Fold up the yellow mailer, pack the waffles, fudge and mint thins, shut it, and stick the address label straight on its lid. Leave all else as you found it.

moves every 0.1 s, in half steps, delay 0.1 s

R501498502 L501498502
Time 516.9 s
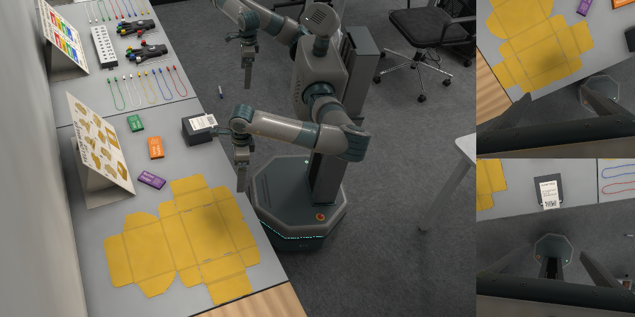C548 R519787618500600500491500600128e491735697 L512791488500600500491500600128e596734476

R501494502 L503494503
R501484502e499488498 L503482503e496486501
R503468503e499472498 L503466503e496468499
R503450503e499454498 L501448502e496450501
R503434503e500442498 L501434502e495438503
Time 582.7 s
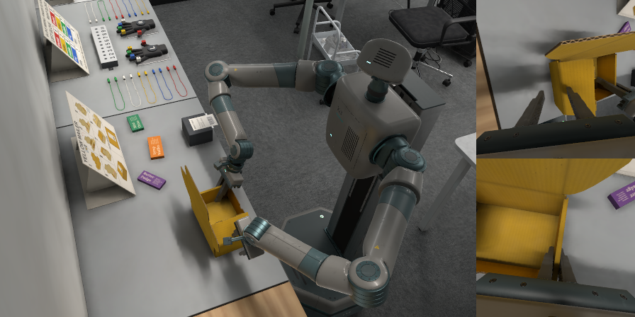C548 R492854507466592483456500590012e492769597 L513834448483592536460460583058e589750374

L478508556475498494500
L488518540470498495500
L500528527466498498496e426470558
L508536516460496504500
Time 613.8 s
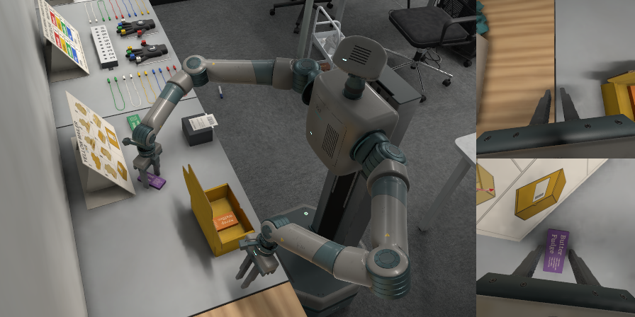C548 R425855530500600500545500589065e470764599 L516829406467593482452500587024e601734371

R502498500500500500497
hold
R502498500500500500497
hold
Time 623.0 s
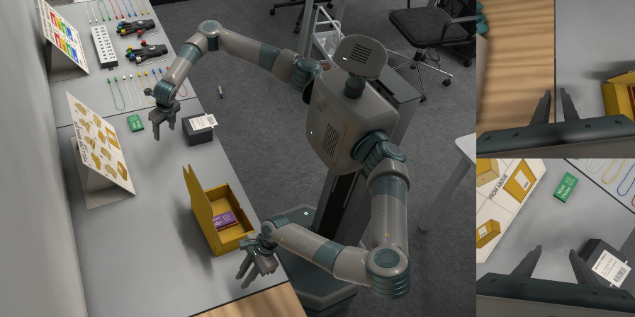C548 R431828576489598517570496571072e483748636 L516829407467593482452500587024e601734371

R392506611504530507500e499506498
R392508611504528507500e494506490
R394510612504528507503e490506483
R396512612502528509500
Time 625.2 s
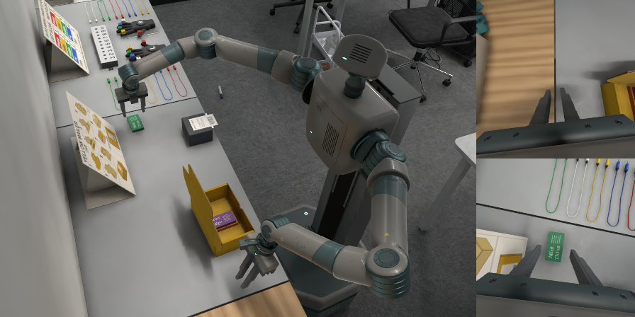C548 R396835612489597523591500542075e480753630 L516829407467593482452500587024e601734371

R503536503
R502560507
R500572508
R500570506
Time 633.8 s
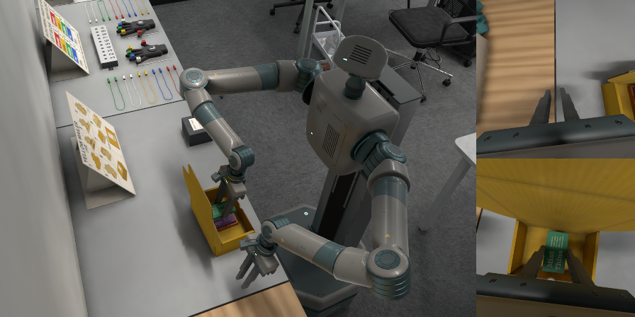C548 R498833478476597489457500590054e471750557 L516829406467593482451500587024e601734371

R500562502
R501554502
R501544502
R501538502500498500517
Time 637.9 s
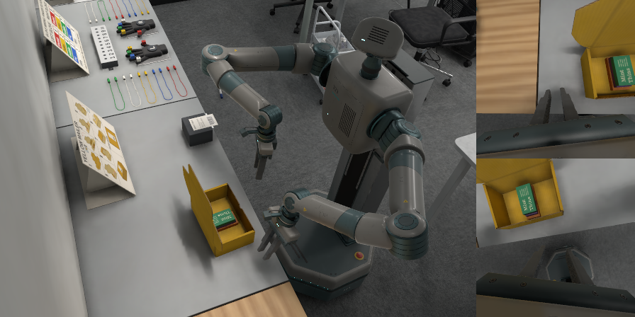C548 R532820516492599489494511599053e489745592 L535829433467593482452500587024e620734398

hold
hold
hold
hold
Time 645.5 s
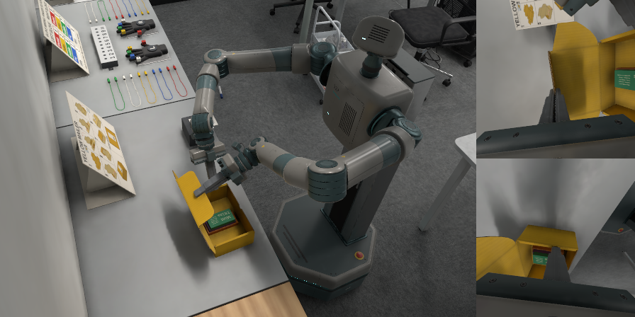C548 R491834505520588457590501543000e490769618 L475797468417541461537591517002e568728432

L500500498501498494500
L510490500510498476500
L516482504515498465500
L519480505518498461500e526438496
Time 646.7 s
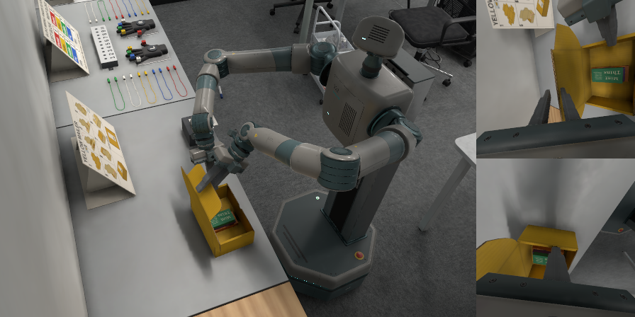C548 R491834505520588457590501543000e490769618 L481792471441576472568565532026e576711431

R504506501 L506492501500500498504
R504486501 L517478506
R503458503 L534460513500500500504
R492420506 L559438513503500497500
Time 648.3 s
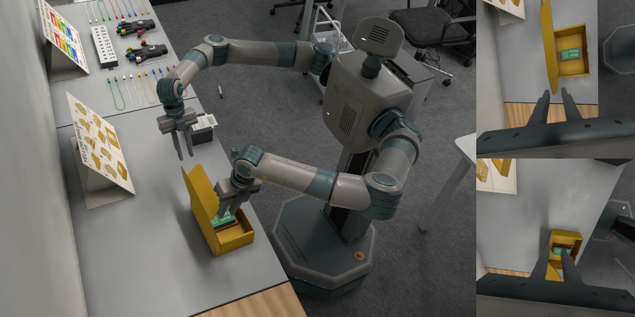C548 R462793508517596480590494543028e489740596 L500784437483598508589512544030e594719413

R489528503 L480582464521502472500
L489558485513502483500
hold
hold
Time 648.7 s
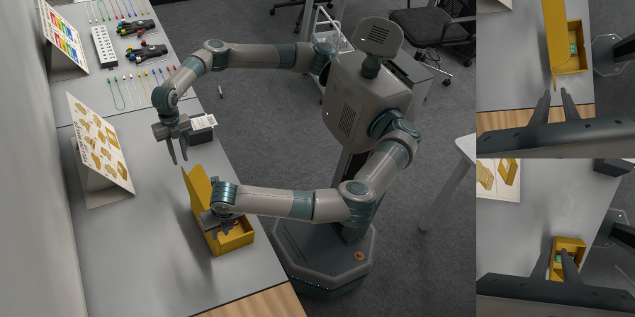C548 R460797508514598485590493543028e489741593 L497797430497598520590494543027e585727416

R504498501500500500500
hold
hold
hold
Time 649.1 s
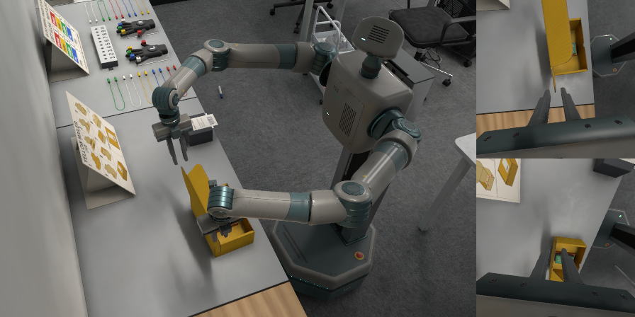C548 R460797508514598486590493543028e489741593 L497797430498598520590493543027e584728416

hold
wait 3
R501498504
L503496503
hold
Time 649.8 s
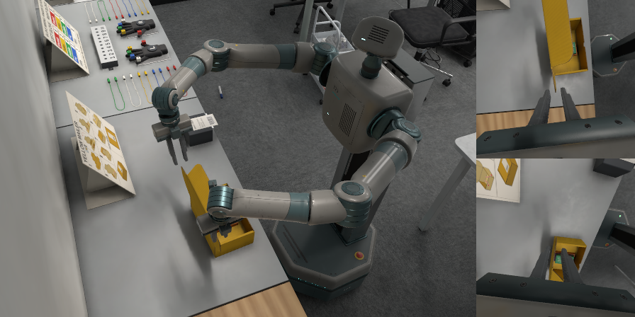C548 R460797508514598486590493543028e489741593 L497798430498598520590493543027e584728416

hold
R503498503
hold
hold
R506518501 L501518504
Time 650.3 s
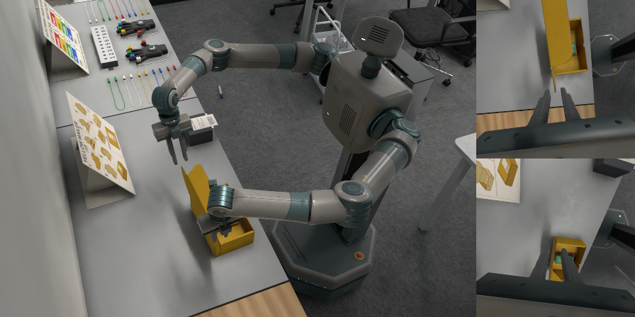C548 R460797508514598486590493543028e489741594 L497797430498598520590493543027e585728416

R509536498500500502493 L500538508500500502494
R512558495 L499558512
R514566493500502502493 L499568514500500502492e487534501
R512566493 L498568516500500502493e485534502
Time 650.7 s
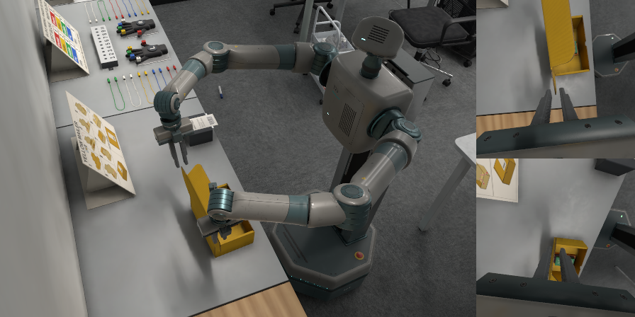C548 R461804507514598486590494543014e489744594 L497804431497598520590494543015e584731415

R512560495498500501494 L501562515500500500494e486530505
R509542496 L501542513
R508522500500502500497 L504524509500498500497
R512508503500514500500 L510508509500488500500
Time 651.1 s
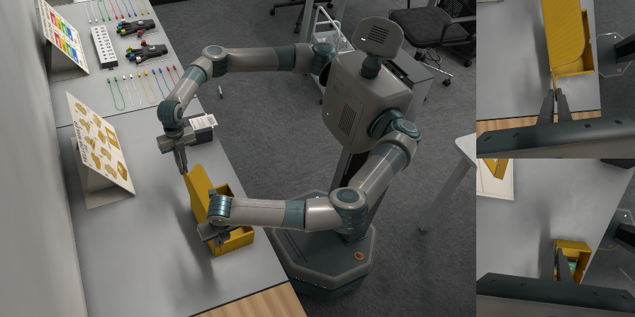C548 R462812506513598485590495543002e489748595 L497812433497598520590494543003e584734415

R517506504502526500500e501496515 L514504510500474500497
R523506506502540500500 L517504513498460500500
R525506506502546500497 L519504515498452500500
R528506505502550500500 L520504517498448500500
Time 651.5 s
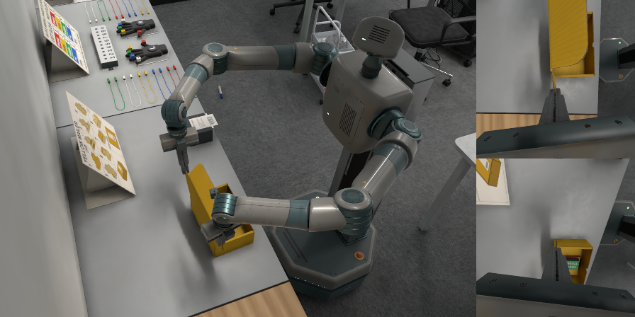C548 R465811507509598483596495527002e488747598 L499812434493598518582495557002e587733413

R528506503502552500500 L520504519498446500500e519480490
R531506501501554502500 L519504521498446500500e518474494
R531506501501554502500 L519504523498446500500
R531506499501554502500 L517504525498446500500
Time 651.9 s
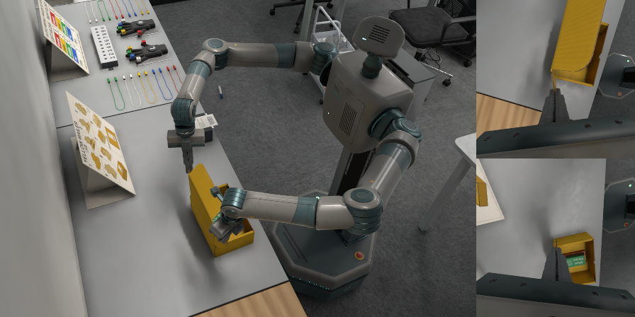C548 R468811508503598482600497499002e488745602 L502812437488598514563497578002e592729411

R530506497501552502500 L517504525498446500500
R530506495501552502500 L514506526498446500500
R528508495500552502500 L514506528500446502500
R529508493500552502500 L514506528500446502500e500474508
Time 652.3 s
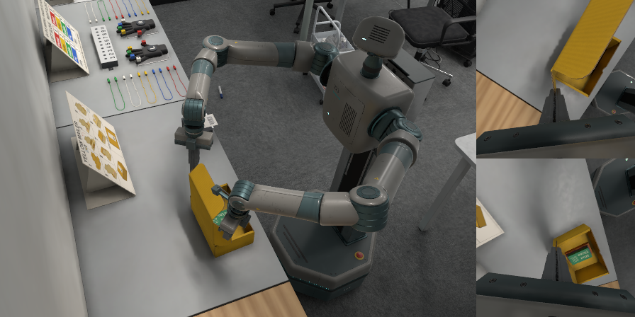C548 R472811507496598482596499471002e488743604 L504812440484598508539499592002e594725411

R529508493499554504500 L514506528499446504500
R529508491499554504500 L511506530499448504500
R527508490499554504500 L509506529499448504500
R528508488497552503500 L507506529499448504500
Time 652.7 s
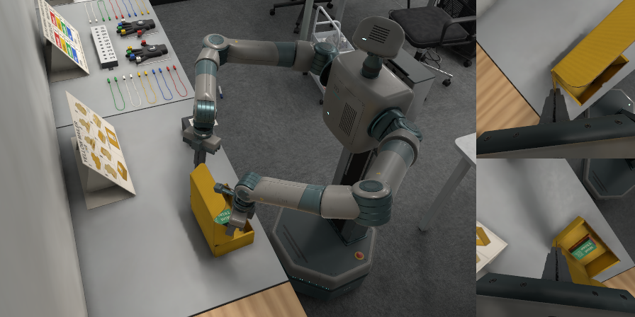C548 R477812506488598483584501446002e488742603 L505812444479598502512501599002e595720412

R526508488497552503500 L507508531501448504500
R524510487497552503500 L505508530500448506500e478478523
R524510485495552505500 L505508530500448506500e477492519
R522510485495554505500 L503508530500448506500e476506513
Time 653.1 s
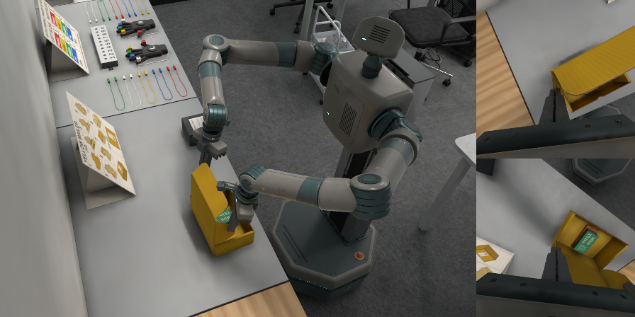C548 R480812504481597485566501425002e489741599 L506813448476597494484502599002e593716415

R520510484495554505500 L501508529502448507500
R518510484493554504500 L499508529502448507500
R518512484492550506500 L499510529501450511500
R521516491488542514500 L506516526500458518500
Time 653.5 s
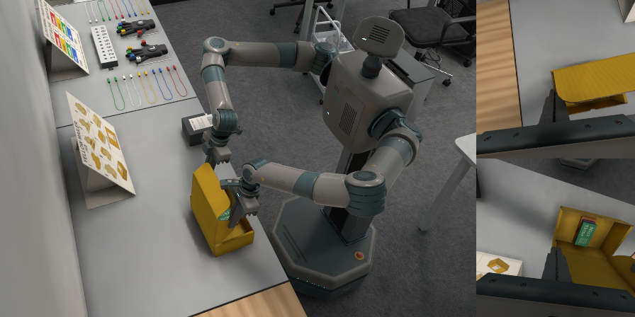C548 R483813501473596487543500410002e489740594 L506814452473596487457500591002e589716417

R525524498484532523500 L515522524493468527500
R530530505482518533500 L524530520489482534500
R532534512480510538500e500522494 L528534519486492540500e501558478
R530538514481504543500 L531538516483496543500e501576471
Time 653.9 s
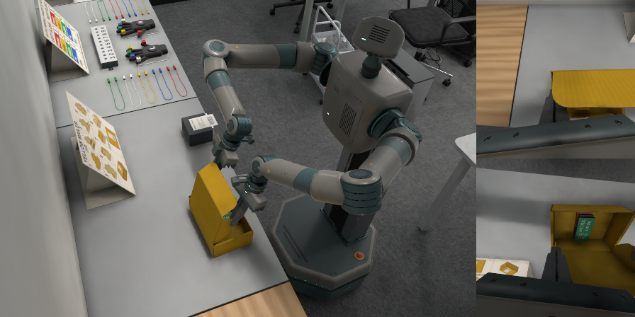C548 R487817501457588482531496405002e489742593 L508817455459589477446497584002e589718416

R530540514481502545500 L530540514481500545500e494590474
R526540513481500543500 L528538513481500543500e485590484
R523536514484498539500 L524536512482502539500e484598488
R516524510489498528500 L516524510487500528500e488574489
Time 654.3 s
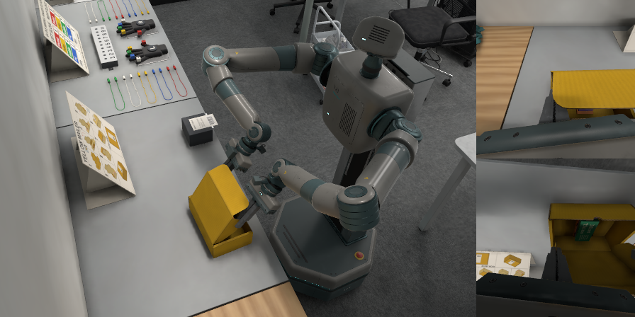C548 R491823503438574473533493406002e489748590 L512823456440574469448494585002e588732413

Le493552494
hold
hold
hold
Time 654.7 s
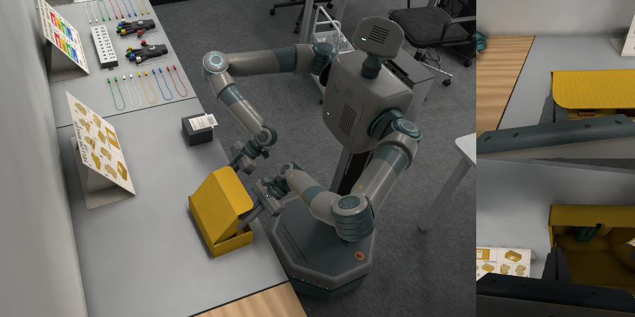C548 R492825504433568471534493406002e490751589 L513825457435568467449493585002e588738412

L503498503500500500500
R501498502500500502514
hold
hold
hold
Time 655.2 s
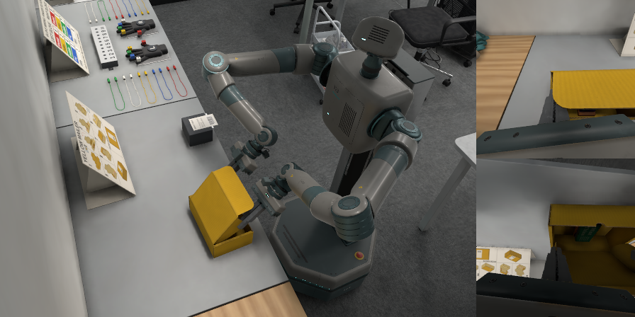C548 R492825504433568470534493406007e490751589 L513825457435568467449493585002e588738412

hold
R502498500500502500500
R504496501500500500500
R511486505502498500500
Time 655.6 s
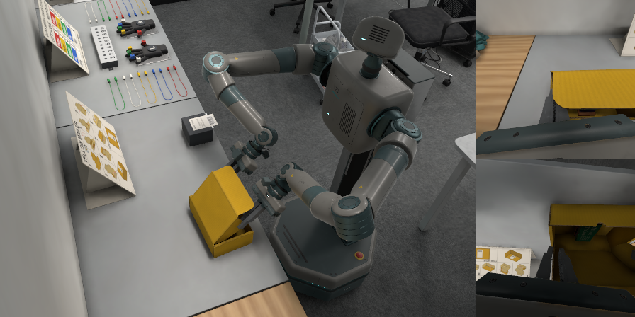C548 R492825504433568471534493406016e490751588 L514825457435569467449493585002e588738412

R520472511504492501500
R532458520505490503500
R541450527505490503500
R540452531505492503500
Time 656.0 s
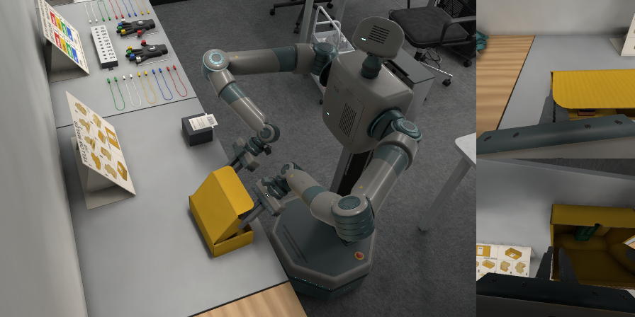C548 R495820506433568469538495407016e490748589 L514825457435569467449493586002e588738412

R528462538e500470516
R501478554e494476550
R476488570502496499500e493478585
R467488566507486496500
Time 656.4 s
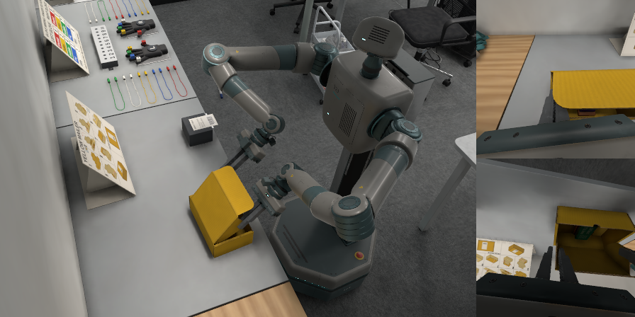C548 R497815513434568469540497408016e489744595 L514825457435569467449493586002e588738412

R469480550515474491503
R477468527519462490500
R484462513522458487500
R488460505522454487500e515434580
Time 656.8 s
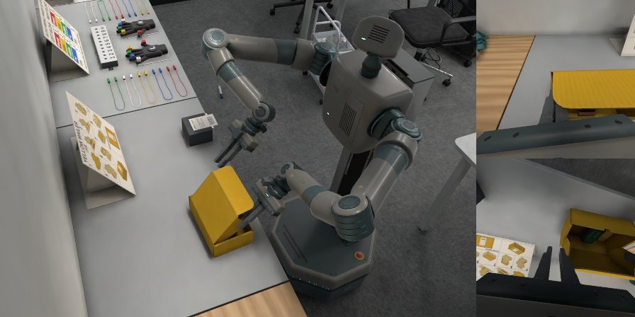C548 R493812519442574465554503416019e489736611 L514825457435569467449493585002e588738412

R489460503522454487500e519434566
R489460501522454487500
R492460500522454487505
R495460495522454487500
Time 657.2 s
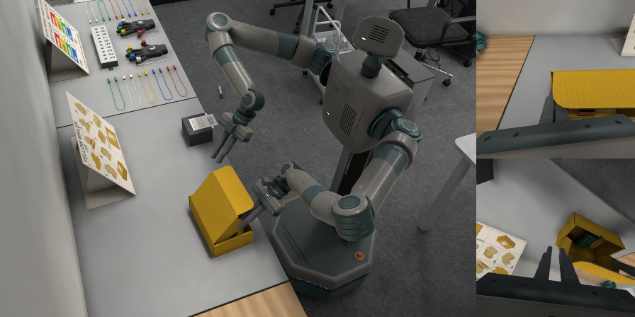C548 R491806519456582463573508432024e492726620 L514825457435569467449493585002e588738412

R499464489524454487507
R503468480524454487500
R509472471524454487508
R513474466522454487500
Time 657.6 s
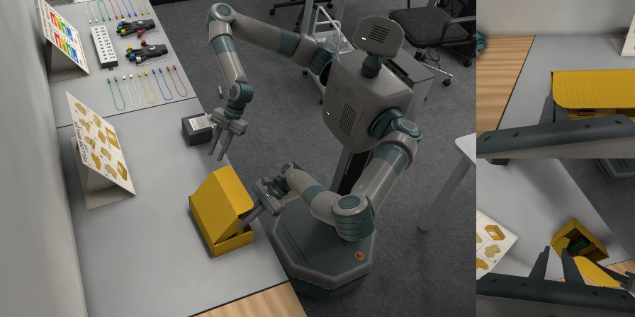C548 R490801517471589465588510453039e493719621 L514825457435569467449493585002e588738412

R515474465522454487507
R517476463522454487500e501482445
R517476463524454487506
R518480459524454487500
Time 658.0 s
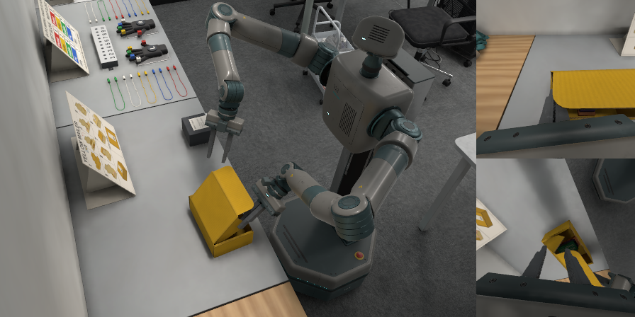C548 R493798511485594471597508476052e494716614 L514825457435569467449493585002e588738412

R522484454524454487503
R525492450522454487500
R528496445522454487503
R529500443521454489500
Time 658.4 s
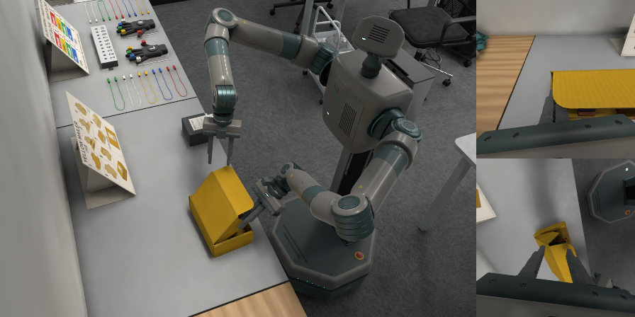C548 R496796504498598480600503501058e494717601 L514825457435569467449493585002e588738412

R529502441523456489503
R529502441523456489500
R531502442524456487500
R534506445522456487500
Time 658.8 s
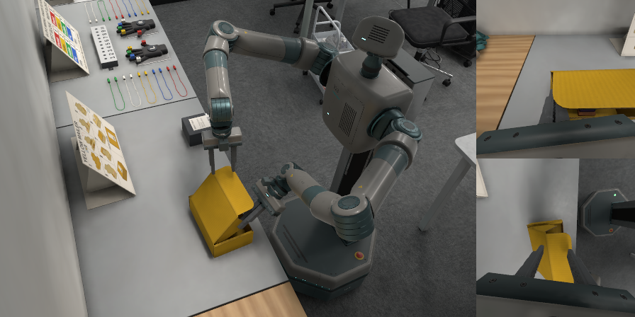C548 R500797495507600494597495524061e496720584 L514825457435569467449493586002e587738412

R537510450519458488500
R531520460515468491500
R517530473509480496500
R503536486
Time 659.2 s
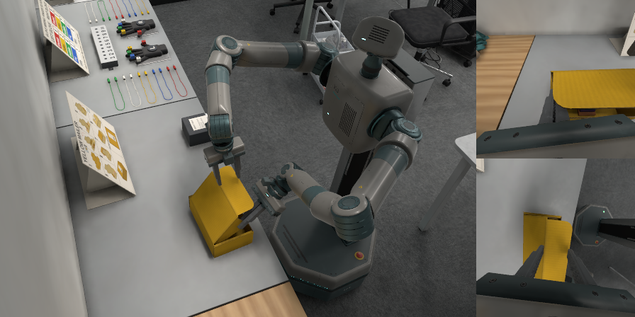C548 R505799488512599505590487541061e499724569 L514825457435569467449493586002e587738412

R493536494 L500500502502500500514
R492526498
R496514499500500500500
L501498504500500502500
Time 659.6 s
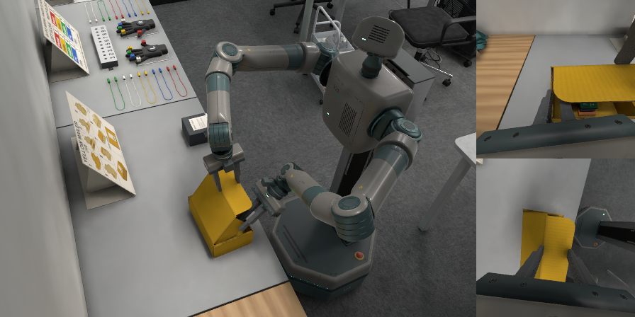C548 R504804486512599506589486543061e499727567 L514825457435569467449493585016e588738412

R500506502 L501496504
L511484507498502500500
L522470510496506499500
L537456515495508497500e516464496
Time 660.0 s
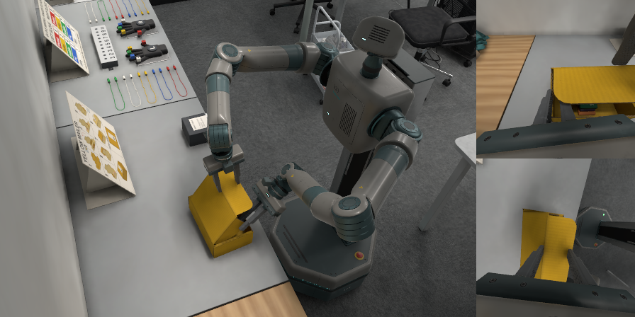C548 R504804486513599506589486543061e499727567 L515823457435568467449493586016e588737412

L547450518493508496500e515458498
L549454512495506497500e520460495
L542464498496504499493e527472490
L534482471500502500500e559496463
